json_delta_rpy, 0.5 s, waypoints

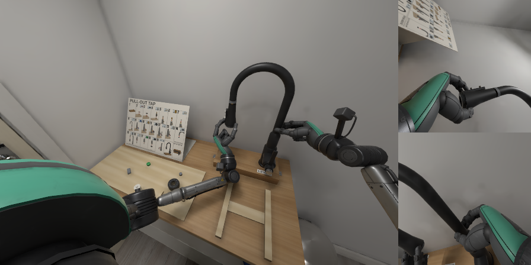R 629 22 1032, 15 90 -40, 99 -16 2, 19, tips 25 31 123, 22 65 125, 8 64 124, -10 43 56, -22 42 51. L 593 213 1026, 71 -14 69, -20 -98 0, 41, tips 14 -18 124, 23 -73 125, 5 -74 125, -10 -43 56, -22 -42 51. Base. Head 32 31. Camera 119 48 1340, 67 46 -59, 53 -84 -5

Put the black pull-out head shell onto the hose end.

{"right": {"position": {"x": 0.6, "y": 1.3, "z": 1.6}, "rotation": {"roll": 0.2, "pitch": 0.4, "yaw": -0.1}, "grip": 0.04, "thumb": {"thumb_x": 4.5, "thumb_y": 41.0, "thumb_z": -22.9}, "index": {"index_x": -1.7, "index_y": -22.5, "index_z": -8.8}, "middle": {"middle_x": -2.7, "middle_y": -20.9, "middle_z": -10.0}, "ring": {"ring_x": -0.2, "ring_y": -0.2, "ring_z": -0.2}, "little": {"little_x": 0.4, "little_y": 0.0, "little_z": -0.1}}, "left": {"position": {"x": 0.5, "y": -2.1, "z": 3.9}, "rotation": {"roll": -0.4, "pitch": -0.4, "yaw": 23.1}, "grip": 0.27, "thumb": {"thumb_x": 4.1, "thumb_y": -29.8, "thumb_z": -8.0}, "index": {"index_x": -1.2, "index_y": 14.0, "index_z": -3.0}, "middle": {"middle_x": 0.8, "middle_y": 13.5, "middle_z": -3.6}, "ring": {"ring_x": -0.2, "ring_y": 0.2, "ring_z": -0.1}, "little": {"little_x": 0.5, "little_y": 0.4, "little_z": 0.3}}}
